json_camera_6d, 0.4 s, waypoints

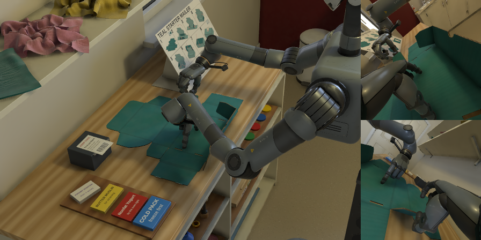R 23 -108 2119, -31 91 28, -65 1 -76, 22, tips 19 21 105, 27 77 109, 6 44 75, -13 40 67. L 35 62 1978, 6 79 61, -33 59 -73, 71, tips 17 14 121, 29 -102 124, 6 -44 75, -13 -40 67. Base. Camera 1248, -5 -80 -60
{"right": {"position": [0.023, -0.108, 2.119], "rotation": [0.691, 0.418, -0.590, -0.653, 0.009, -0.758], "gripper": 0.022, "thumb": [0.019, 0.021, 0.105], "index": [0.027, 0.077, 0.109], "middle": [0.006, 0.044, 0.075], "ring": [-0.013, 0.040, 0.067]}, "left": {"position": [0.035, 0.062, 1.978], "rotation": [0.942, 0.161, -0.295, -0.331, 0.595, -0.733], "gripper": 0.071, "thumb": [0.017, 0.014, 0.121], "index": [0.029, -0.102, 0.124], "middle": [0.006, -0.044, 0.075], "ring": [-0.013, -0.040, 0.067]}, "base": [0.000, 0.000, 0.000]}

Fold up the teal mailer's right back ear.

{"right": {"position": [0.006, -0.097, 2.091], "rotation": [0.691, 0.412, -0.594, -0.629, -0.062, -0.775], "gripper": 0.028, "thumb": [0.020, 0.016, 0.107], "index": [0.027, 0.077, 0.108], "middle": [0.006, 0.044, 0.076], "ring": [-0.013, 0.040, 0.067]}, "left": {"position": [0.036, 0.081, 1.987], "rotation": [0.940, 0.158, -0.304, -0.338, 0.568, -0.751], "gripper": 0.056, "thumb": [0.018, 0.001, 0.125], "index": [0.028, -0.091, 0.127], "middle": [0.006, -0.044, 0.075], "ring": [-0.013, -0.040, 0.067]}, "base": [0.000, 0.000, 0.000]}
